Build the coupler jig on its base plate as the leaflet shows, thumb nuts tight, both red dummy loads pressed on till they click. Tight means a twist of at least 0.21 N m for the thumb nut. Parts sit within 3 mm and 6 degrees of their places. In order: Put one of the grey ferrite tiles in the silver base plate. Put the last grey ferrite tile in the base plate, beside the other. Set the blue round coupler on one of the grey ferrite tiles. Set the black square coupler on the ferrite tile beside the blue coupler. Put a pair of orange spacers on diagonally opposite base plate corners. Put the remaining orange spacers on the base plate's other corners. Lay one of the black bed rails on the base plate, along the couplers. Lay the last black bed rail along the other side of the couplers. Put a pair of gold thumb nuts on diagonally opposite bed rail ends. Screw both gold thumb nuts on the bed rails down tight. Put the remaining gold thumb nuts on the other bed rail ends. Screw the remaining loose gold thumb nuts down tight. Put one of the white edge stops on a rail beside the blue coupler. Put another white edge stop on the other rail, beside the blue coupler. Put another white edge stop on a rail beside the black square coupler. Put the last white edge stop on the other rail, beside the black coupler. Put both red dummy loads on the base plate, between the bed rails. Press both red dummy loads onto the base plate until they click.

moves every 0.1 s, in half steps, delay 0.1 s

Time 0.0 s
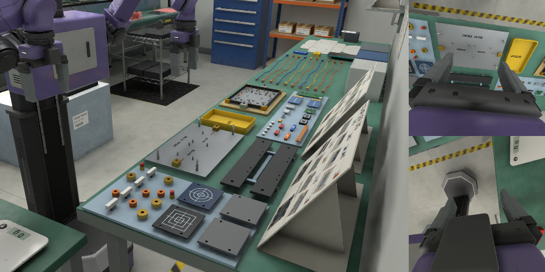C526 R402584477500600500451500413093e324554459 L487584543500600500550500587094e447512615

hold
R500496500 L500496500
R500484500e500486500 L500486500e500486500
R500468500e500468500 L500468500e500468500
R500450500e500450500 L500450500e500450500
R499436502e500438500 L499436502e499440502
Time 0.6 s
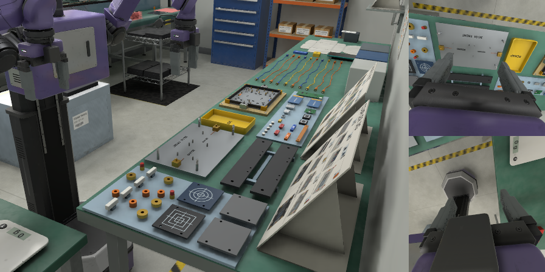C526 R402581477500600500451500413093e324550459 L487581543500600500550500587094e447508615

R499430502e502434501 L499430502e497438501
R500432500e502436501 L500432500e497440501
R500438500e500440500 L500438500e500442500
R500442500e500442500 L500440500e500442500
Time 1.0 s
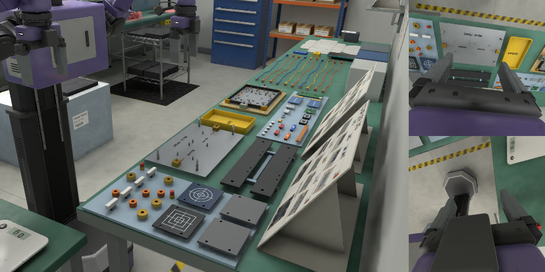C526 R402571477500600500451500413093e324540459 L486571543500600500550500587094e447499615

R500442500e500442500 L500440500e500442500
R500442500e500442500 L500442500e500442500
R499442502e500442500 L500442500e500442500
R499442502e500442500 L500444500e500442500
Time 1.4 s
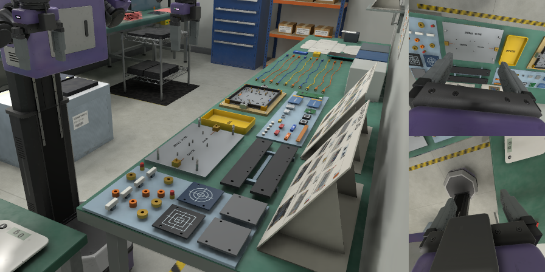C526 R402561477500600500451500413093e324531459 L487562543500600500550500587094e447490615

R500450500e500446500 L500450500e503444499
R500462500e498456499 L502462501e503450499
hold
hold
